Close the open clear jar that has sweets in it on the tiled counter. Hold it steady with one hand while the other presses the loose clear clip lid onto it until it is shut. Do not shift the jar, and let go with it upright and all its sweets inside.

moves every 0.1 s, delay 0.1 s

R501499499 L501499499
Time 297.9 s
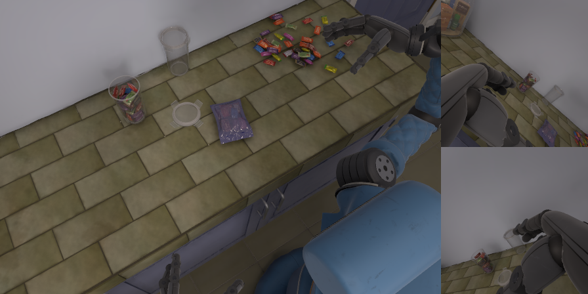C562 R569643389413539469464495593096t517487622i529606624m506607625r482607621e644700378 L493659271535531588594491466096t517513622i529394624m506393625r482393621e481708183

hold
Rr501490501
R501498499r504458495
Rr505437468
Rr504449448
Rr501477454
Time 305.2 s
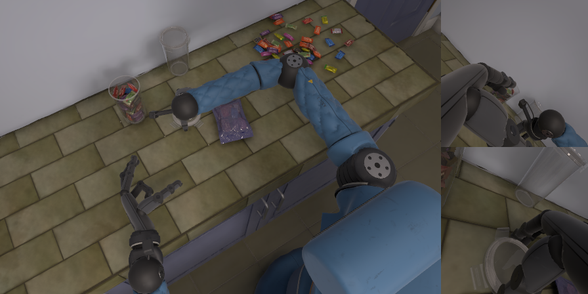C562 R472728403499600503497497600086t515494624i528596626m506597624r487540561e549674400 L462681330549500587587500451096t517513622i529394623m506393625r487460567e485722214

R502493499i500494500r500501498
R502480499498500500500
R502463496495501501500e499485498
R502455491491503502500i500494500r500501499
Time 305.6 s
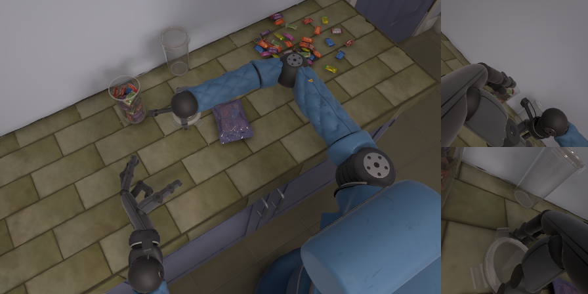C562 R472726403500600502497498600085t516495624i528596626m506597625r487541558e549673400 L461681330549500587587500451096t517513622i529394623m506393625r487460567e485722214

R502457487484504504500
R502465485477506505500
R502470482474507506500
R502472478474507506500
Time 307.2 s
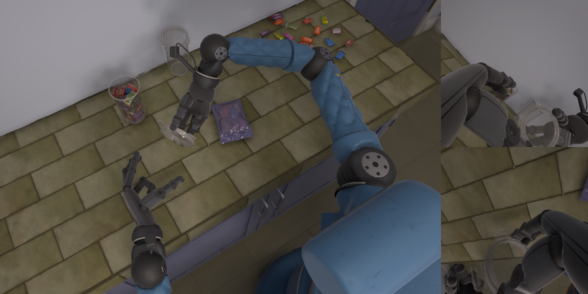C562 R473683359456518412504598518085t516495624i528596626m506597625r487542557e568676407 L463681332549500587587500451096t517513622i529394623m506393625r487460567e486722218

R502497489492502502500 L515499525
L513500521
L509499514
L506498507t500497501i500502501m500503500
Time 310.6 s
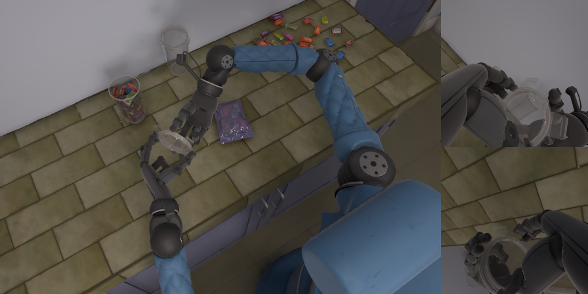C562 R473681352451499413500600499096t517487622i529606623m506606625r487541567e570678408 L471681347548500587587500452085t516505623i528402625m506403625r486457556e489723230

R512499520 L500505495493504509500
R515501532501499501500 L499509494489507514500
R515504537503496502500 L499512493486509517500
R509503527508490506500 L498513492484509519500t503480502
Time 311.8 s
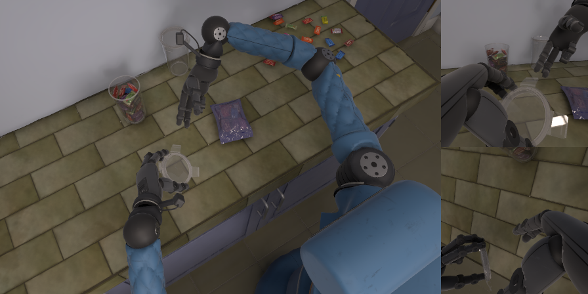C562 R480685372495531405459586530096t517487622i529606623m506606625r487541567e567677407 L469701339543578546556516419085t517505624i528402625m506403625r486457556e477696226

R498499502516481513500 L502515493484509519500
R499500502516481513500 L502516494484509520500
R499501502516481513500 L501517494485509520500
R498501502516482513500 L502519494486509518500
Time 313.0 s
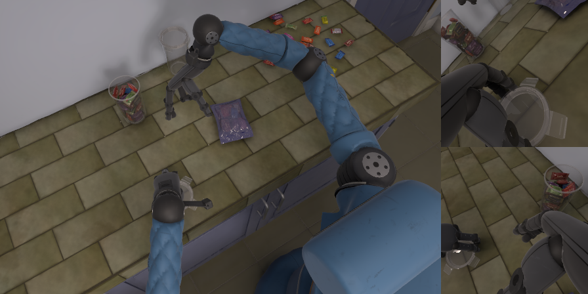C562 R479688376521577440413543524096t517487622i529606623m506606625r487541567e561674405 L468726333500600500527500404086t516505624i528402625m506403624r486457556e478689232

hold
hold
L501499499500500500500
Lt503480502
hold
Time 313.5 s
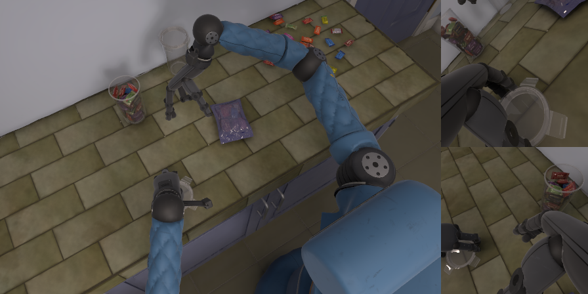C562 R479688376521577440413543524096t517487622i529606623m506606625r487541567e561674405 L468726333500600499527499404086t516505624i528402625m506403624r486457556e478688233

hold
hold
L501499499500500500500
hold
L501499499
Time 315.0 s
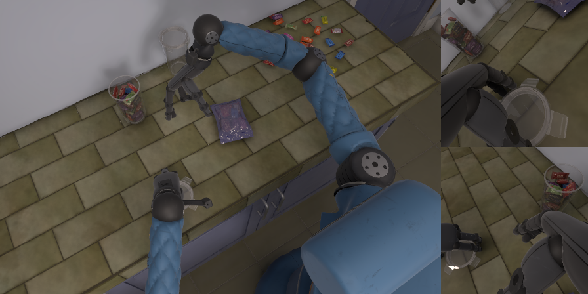C562 R479688376521577440413543524096t517487622i529606623m506606625r487541567e561674405 L468726333500600498527499404096t517512622i529396624m506395625r487458558e478688233

Lt500501500r500501506
L501495499501500500500r500501505
L501488498502499500500r500501504
L501478495503499499500
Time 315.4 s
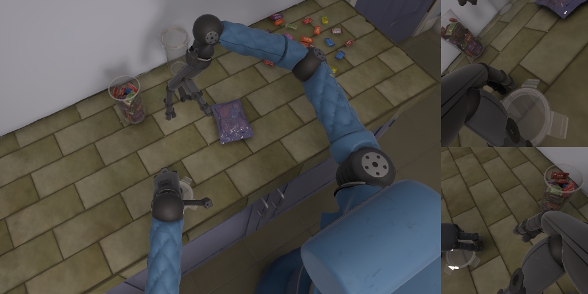C562 R479688376521577440413543524096t517487622i529606623m506606625r487541567e561674405 L468726333500600499527499404096t517513622i529394623m506393625r487459564e478688233

L501467489503498497500
R500500497 L502462482505496493500r500500501
R498502492501499501500 L502467475510493487500
R495505487501498501500 L502475469513490483500
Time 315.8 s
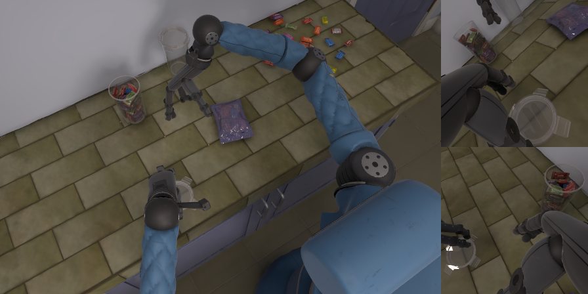C562 R478689376521577440413543524096t517487622i529606623m506606625r487541567e561674405 L469711328508599507532504405096t517513622i529394623m506393625r487460567e476684228

R492508483502498501500 L502479466514489481500e495516456
R491510479503497502500 L503479466514489481500
R489512475503497503500 L503480465514489482500
R488514473503497503500 L503481465515489482500
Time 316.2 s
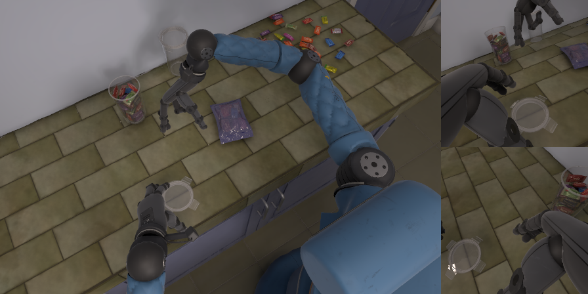C562 R474693368522579443411540522096t517487622i529606623m506606625r487541567e558676404 L470702314531590531550512414096t517513622i529394623m506393625r487460567e473690208

R487515471503496503500 L503481466515489481500
R488514473503496503500 L504481466514490481500
R490512476502497502500 L504482467514490482500
R491510480502498502500 L504484470512491484500
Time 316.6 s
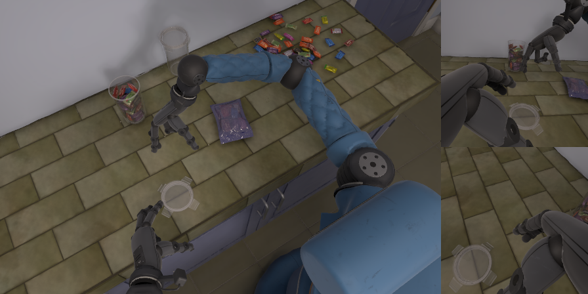C562 R469701357522583448408536519096t517487622i529606623m506606625r487541567e552678402 L472693300547569556567513427096t517513622i529394623m506393625r487460567e477700189

R493507484e490500495 L504488477509493487500
R496504489501499501500 L503491485507495492500
R499501496 L502495493503498496500
hold
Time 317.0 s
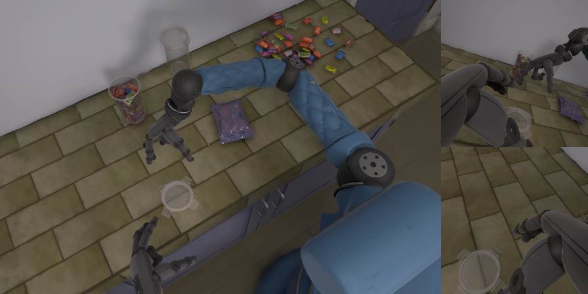C562 R466704351521584450408534517096t517487622i529606623m506606625r487541567e548678400 L473688292550553569576510436096t517513622i529394623m506393625r487460567e482705177

hold
R501498499
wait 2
L501499500
hold
L501499500
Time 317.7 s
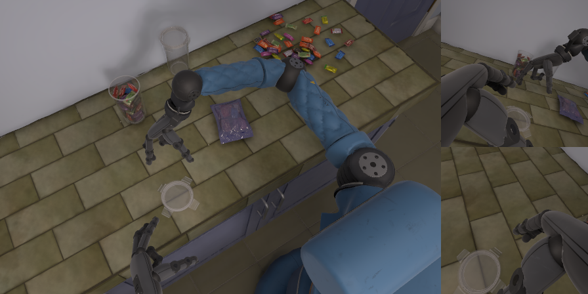C562 R466704351521584450407534517096t517487622i529606623m506606625r487541567e548678400 L473688292551553568576509436096t517513622i529394623m506393625r487460567e482705177

hold
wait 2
R502501495503496503500
R502504490506492506500
R503507485510489508500 L501499499
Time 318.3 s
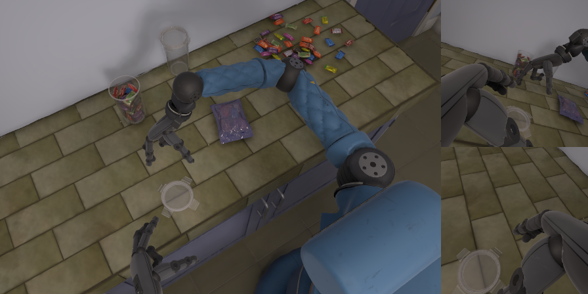C562 R466705350521586454406530515096t517487622i529606623m506606625r487541567e548679400 L473688292551553568576509436096t517513622i529394623m506393625r487460567e482705177

R504510481513486510500
R505511479514483512500
R505512479514483512500
R505512479514483512500
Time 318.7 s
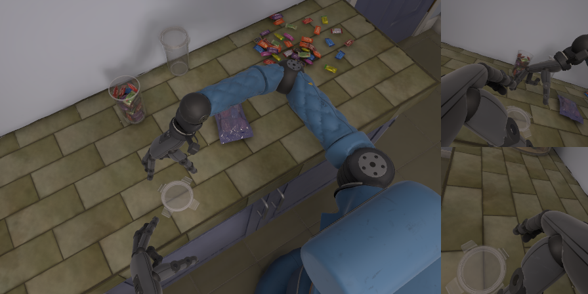C562 R467710342514596476401514497096t517487622i529606623m506606625r487541567e547680400 L473688292551553568576509436096t517513622i529394623m506393625r487460567e482705177

R505513479513483512500
R504517480512485511500
R504522483510488509500
R503524490505493505500
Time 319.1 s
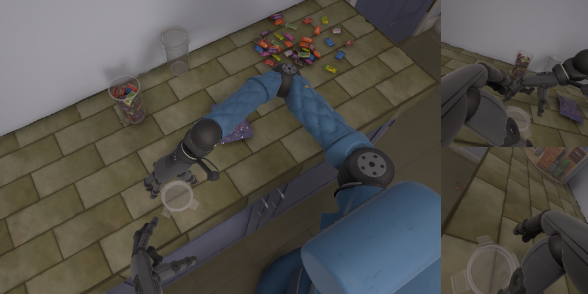C562 R468718334500600497403500474096t517487622i529606623m506606625r487541567e545682399 L473688292551553568576509436096t517513622i529394623m506393625r487460567e482705177

R502524497e501509500
R501517500
R501508499t500509502i500498501m500498500
R501502499t500511502i499492502m500492500
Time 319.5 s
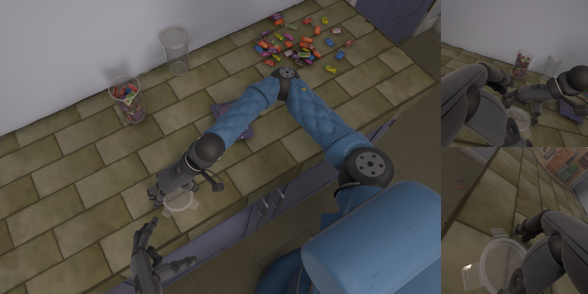C562 R468727333498600500404498470096t517488622i529606623m506606625r487541567e545686399 L473688292551553568576509436096t517513622i529394623m506393625r487460567e482705177

Rt500507502m500499500
Rt500508501i500498500m500499500r500500499
Rt501515502i500497501m500497500r500500497
Rt501522502i500493502m500491501
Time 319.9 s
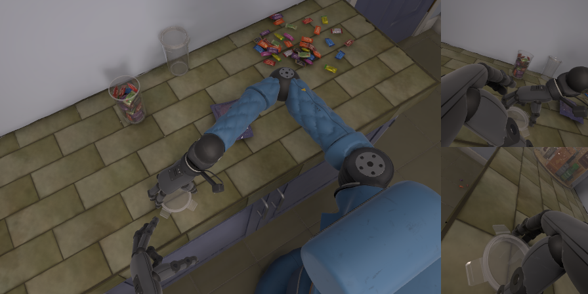C562 R468727333498600499404498471090t516496624i529602624m506603625r487541566e545686398 L473688292551553568576509436096t517513622i529394623m506393625r487460567e482705177

Rt501518501i499490503r500500497
Rt501518501i499488504m500491501r500500497
Rr500500497
Ri499487503m500491500r500500497
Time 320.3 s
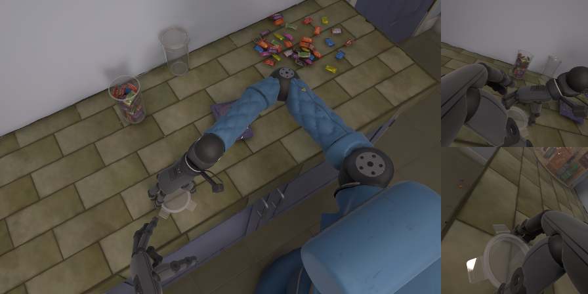C562 R468727333498600499404498471087t516499624i529604624m506602625r487541563e545686398 L473688292551553568576509436096t517513622i529394623m506393625r487460567e482705177

Rt501519501m500492500r500500497
hold
R501500500i499490502m500494500r500501498
R501493500
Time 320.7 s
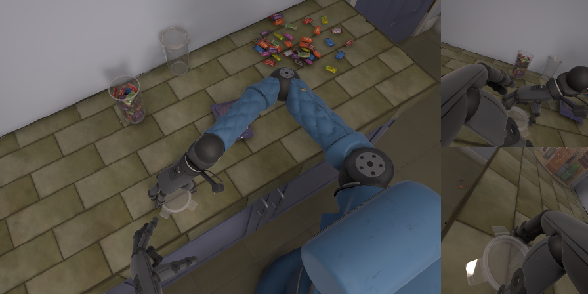C562 R468727333498600499404498471088t516496624i529602625m506600625r487541559e545686399 L473688292551553568576509436096t517513622i529394623m506393625r487460567e482705177

R501482500
R500467503501502501500t502521501i499491502r500501499
R498454508501506502500
R495448515501512504500
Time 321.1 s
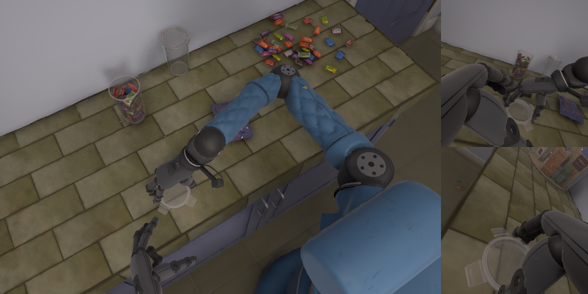C562 R468720334498600500404498472087t516496623i529601625m506600625r487542558e545683398 L473688292551553568576509436096t517513622i529394623m506393625r487460567e482705177

R493448521502517505500e499477499
R491451527502520506500e499477498
R489454530502520507500e499481498 Le500498499
R487459535502520507500e499484497 L501499506501499500500
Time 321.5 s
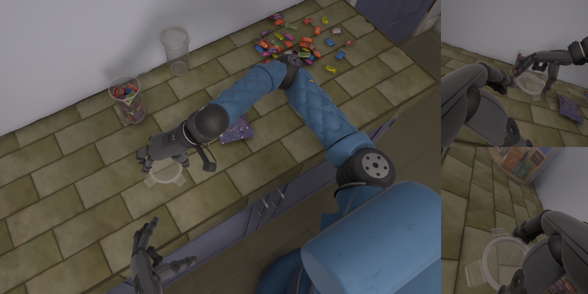C562 R464696345490599504401490499087t516496623i529601625m506600625r486542557e545673398 L473688292551552568576509436096t517513622i529394623m506393625r487460567e482705177

R486464540502520506500 L500500518502499498500
R484471545503521506500 L499501533503498496500
R482477547503521507500 L498502546504497495500
R482482548502520507500t503521501i499492502 L498502553505496494500
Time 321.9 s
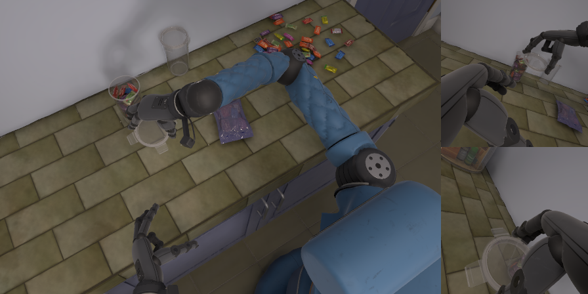C562 R456681364483598512407480529087t516497623i529601625m506600625r486542557e545667398 L472689303552548571578508438096t517513622i529394623m506393625r487460567e480706183

R482486548502519506500 L498503556505496494500
R485489542503517506500e494497496 L497504556505495494500
R488492532503514505500e494498496 L497506556505495494500
R493494520502509503500e496499497 L498507555506495494500
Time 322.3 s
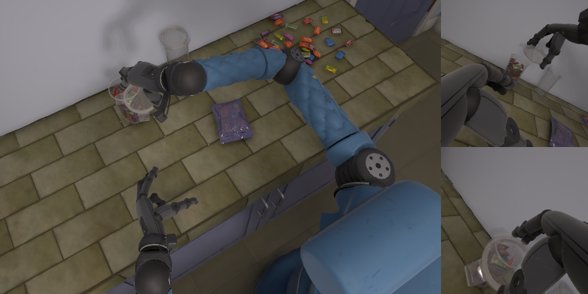C562 R449676384479596520420471553087t517497623i529601625m506600625r486542557e544666397 L471691328552538577582505443096t517513622i529394623m506393625r487460567e478709205

R497498508 L498509554506495494500
L499509547505496494500
L499509536503497496500
R501498498500500501500 L499506522502497497500e506501520
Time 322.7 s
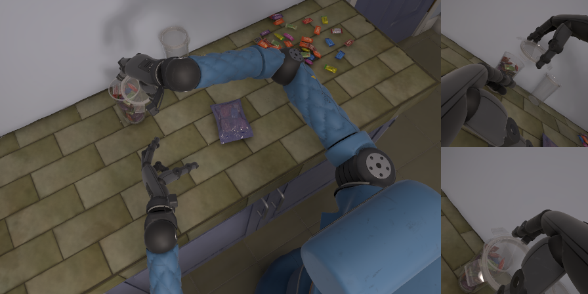C562 R447676388478595522423469557087t517497623i529601625m506600625r486542557e543665396 L470695350551528582585501447096t517513622i529394623m506393625r487460567e482713226

L500502508
hold
hold
hold
hold
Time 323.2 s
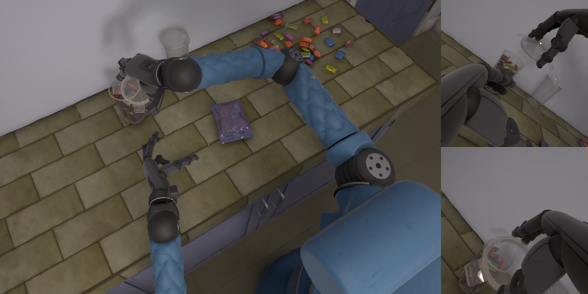C562 R447675388478595522424469557087t517497623i529601625m506600625r486542557e543666396 L469696354549526583586500449096t517513622i529394623m506393625r487460567e484713231

hold
R501499498 L501498498
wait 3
Lt505497501i500497499
Lt533476502i501489495m500492499r500501506
Lt557446490i503476486m500479495r500493531
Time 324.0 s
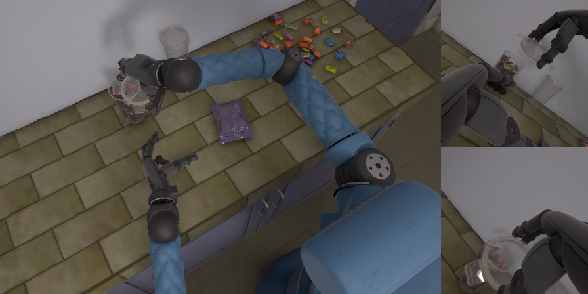C562 R447676388478595522424469557087t517497623i529602625m506600625r486542557e543666396 L469696354549526583586500449096t521511622i529392623m506392625r487460567e484713231

Lt553420470i503471479m500469488r497453551
Lt517412454i503475479m500470484r492402527
Lt487434462m500480487r492411502
Lm500487489r495448482
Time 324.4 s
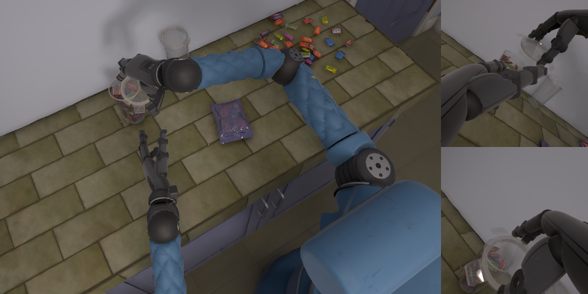C562 R447676388478595522424469557087t517497623i529602625m506600625r486542557e543666396 L469696354549526583586500449045t581421587i533360600m506358611r482390619e484713231

Lt485487494m500493493
Lt491495498m500495495r499492493
R501497498 L501498498r499494494
Re496502498 L501497498t497498499m500499499r499495495e498502501
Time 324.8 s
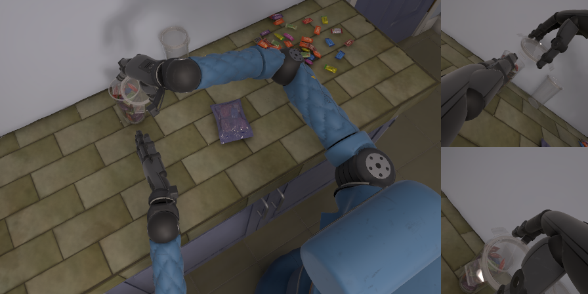C562 R447676388478595522424469557087t517497623i529602625m506600625r486542557e543666396 L469696354549526583586500449029t560398575i533357597m506347602r479359601e484713231

Re495505499 Le496504502
R501498499e494507499 Le494507503
Re493508500 Le492509504
Re491511500 L502496499t501500500e491511504
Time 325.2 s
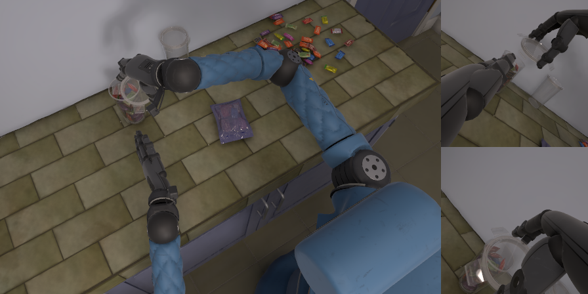C562 R447676388478595522424469557087t517497623i529602625m506600625r486542557e542667396 L469696354549526583586500449028t559397574i533357597m506347601r478356597e482715231

Re490512500 Le490512505
Re490512499 Le489513505
Re489513499 Le489514505
Re489513499 L501498499t498499500e489513506
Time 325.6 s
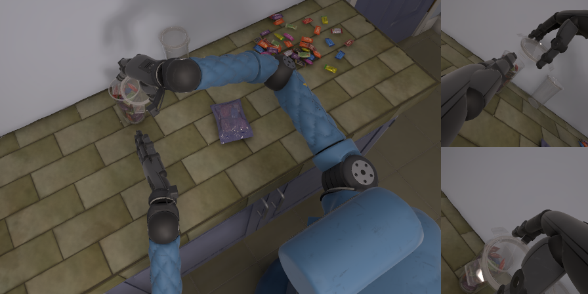C562 R447675388478595522424469557087t517497623i529602625m506600625r486542557e539672397 L469696354549526583586500449029t560398574i533357597m506347601r478356597e478720233

Re489513499 Le490512506
Re489512499 Le490512506
R501498499e490511499 Lt501500500e491511505
R501499499e491509499 L501499499e493509504
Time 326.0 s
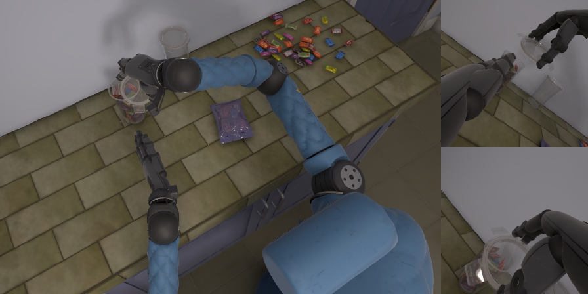C562 R447675388478595522424469557087t517497623i529602625m506600625r486542557e536677397 L469696354549526583586500449028t559397574i533357597m506347601r478356597e473726236

Re493507499 Le495507503
R501499499 L501499498t499500500
Re495504499 Le498504501
hold
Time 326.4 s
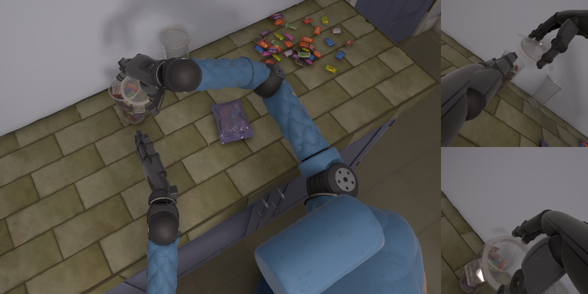C562 R447675388477595522424469557087t517497623i529602625m506600625r486542557e534680397 L469696354549526583586500449029t561398574i533357597m506347601r478356597e471729237

Lt497499500
hold
R501498498t501521501i500492502
hold
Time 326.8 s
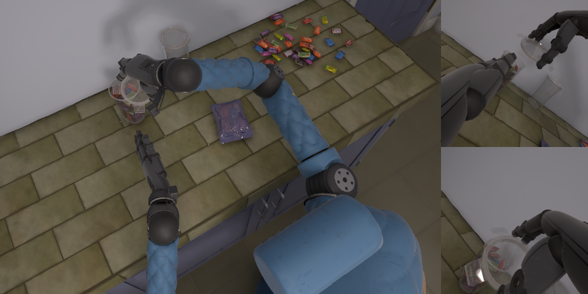C562 R447675388478595522424469557087t517497623i529602625m506600625r486542557e533680397 L469696354549526583586500449029t559397574i533357597m506347601r478356597e470729238

R497501502499500498500 L499503504e500499500
R491503508497500496500 L497509512e499494502
R483506515494500494500 L494516522t499499500e499488506
R477509522492500492500 L490523532t499499500e500482512
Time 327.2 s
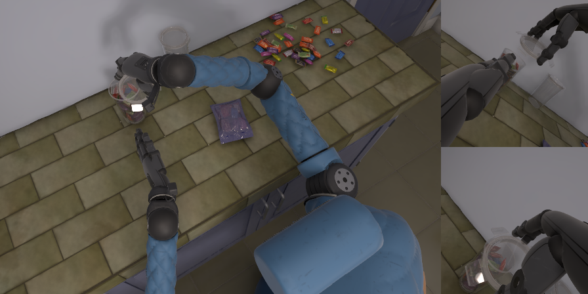C562 R444677390482597519422474558087t516497623i529602625m506600625r486542557e532680396 L468699358549526583586500449028t558397574i533357597m506347601r478356597e470728238

R475511524492500492500 L487523539t501500500e503475520
R475513523492500492500 L486518542500500500500t500500501e508468530
R480512519493500493500 L487509538t501501500e513468533
R486510513495500495500 L489502528t499500500e515476529
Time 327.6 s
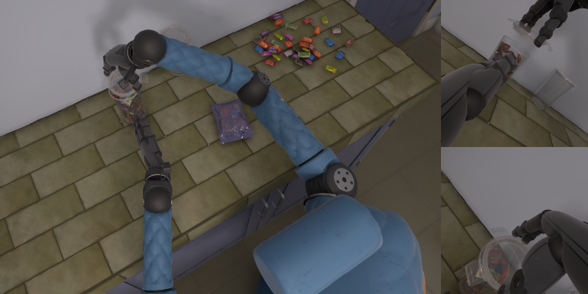C562 R434683401495600505420493560087t516497623i529602625m506600625r486542557e524679389 L463709376551526582585500448028t559397574i533357597m506347601r478356597e471716247

R492506507497500497500 L493498516e512486521
L498498507e508493512
L501498502e504498506
R501498499 L502498500e502501504
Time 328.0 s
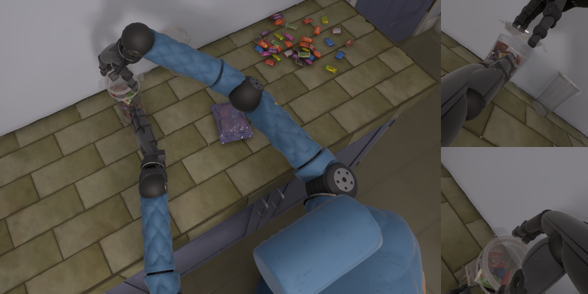C562 R431685404499600501420499560087t516497623i529602625m506600625r486542557e518677383 L459709383550526583586500448028t558397574i533357597m506347601r478356597e476708256

Le502503502
R501498498
hold
R501500499t503527501i500489503m499491500
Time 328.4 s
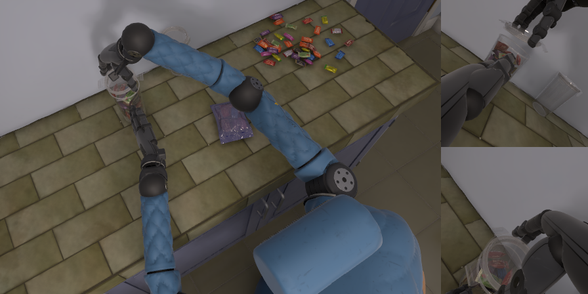C562 R431685404499600501420498560087t516497623i529602625m506600625r486542557e518677384 L459709383550526583586500449028t558397574i533357597m506347601r478356597e476708256

R501503501t503528501i500488503m499490500
R501505501i500488503
R501506501i500488503
R501505500
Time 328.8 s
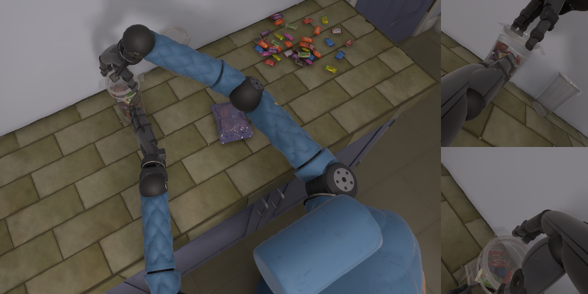C562 R430687404499600501420498560087t517498624i529602625m506601625r486542557e519678384 L459709383550526583586500449028t558397574i533357597m506347601r478356597e476708256

R501505499
R501505498
R502504499
R502502499 L502498498e501498501
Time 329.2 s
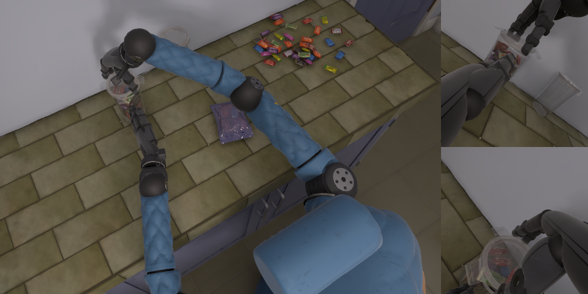C562 R430690405499600501420498560087t517498624i529602625m506601625r486542557e519680386 L459709383550526583586500449028t558397574i533357597m506347601r478356597e476708256

R501502498 Le501496501
R501502498 L502498498
R501502498
R501503499 L502499499e501499502
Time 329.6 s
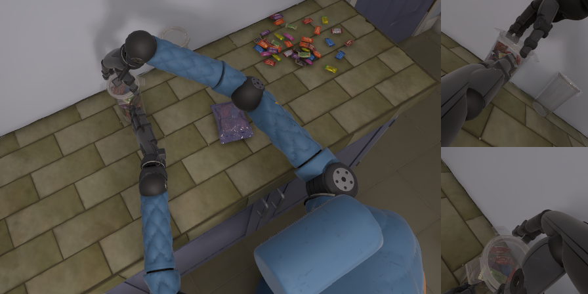C562 R430691405498600501420498560087t517498624i529603625m506601625r486542557e520681387 L459709383550526583586500449028t558397574i533357597m506347601r478356597e476706256

R501504499 L502498499e501497502
R501503499 Le501500502
R501503498
hold
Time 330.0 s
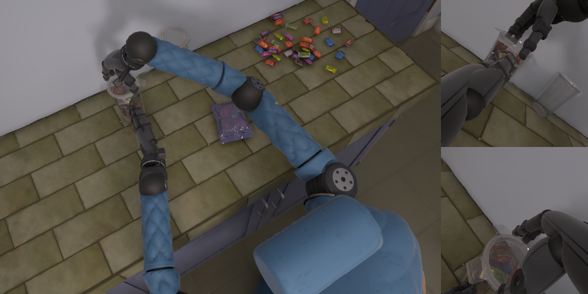C562 R431692405498600501420498560087t516498624i529603625m506601625r486542557e520682388 L459709384550526583586500449028t558397574i533357597m506347601r478356597e476704256

hold
hold
R501502499501500500500
hold
L504498497
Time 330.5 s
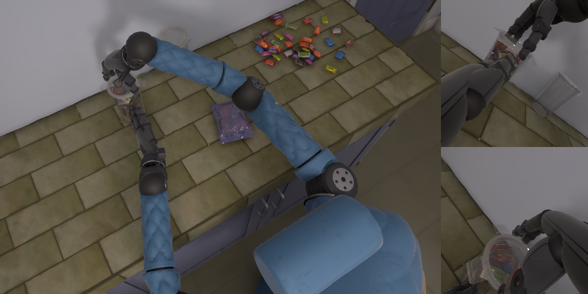C562 R431693405498600501420498560087t516498624i529603625m506601625r486542557e520682388 L459709384550526583586500449028t558397574i533357597m506347601r478356597e476704256

hold
hold
hold
R501499499500500500500
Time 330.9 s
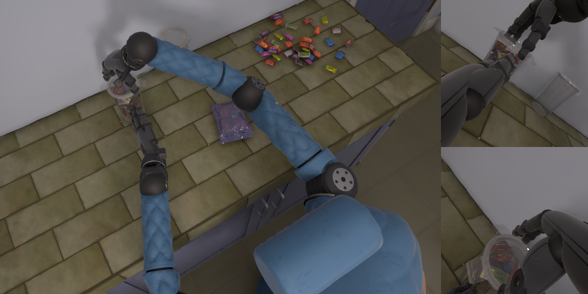C562 R431693405498600501420498560087t516498624i529603625m506601625r486542557e520683388 L460709384550526583586500449028t558397574i533357597m506347601r478356597e476704256

hold
R501499499
L503498498
R501498499500500500500
hold
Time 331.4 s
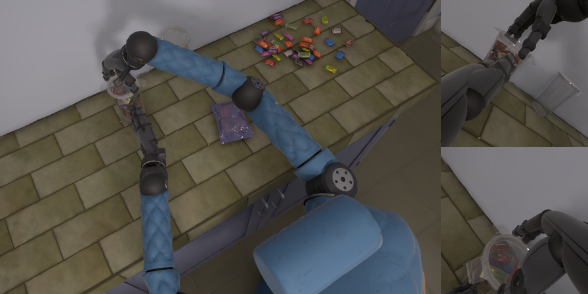C562 R431692405498600500420498560087t516498624i529603625m506601625r486542557e520682388 L460709384550526583586500449028t558397574i533357597m506347601r478356597e476704256

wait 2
Rt502522501i500490503m499491501
Rt501508501i500496501m500497500
Rt500499500i500501500m500501500
Rt500499500
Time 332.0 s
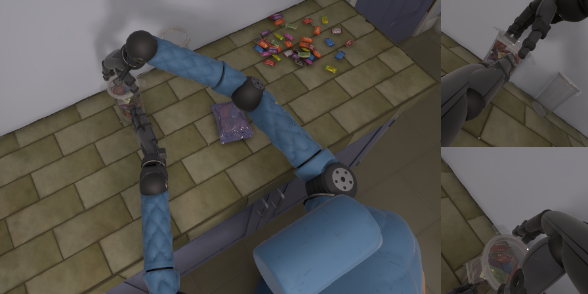C562 R431692405498600500420498560088t517497624i529603624m506601625r486542557e520682388 L460709384550526583586500449028t558397574i533357597m506347601r478356597e476704256

Rt500499500i500502499m500502500
Rt500499501m500503500
Rt500495500m500504500r500500501
Rt501492498i500503499r500499505
Ri500504498
